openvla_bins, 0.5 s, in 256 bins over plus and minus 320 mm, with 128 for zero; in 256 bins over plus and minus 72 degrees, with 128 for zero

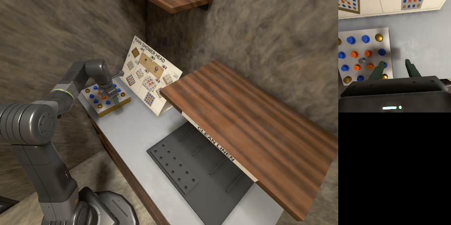R -300 -71 894, 1 52 85, 67 63 -39, 60. Base. Camera 803, 10 -60 -79

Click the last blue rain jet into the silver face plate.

133 146 106 128 128 128 138 128 128 128
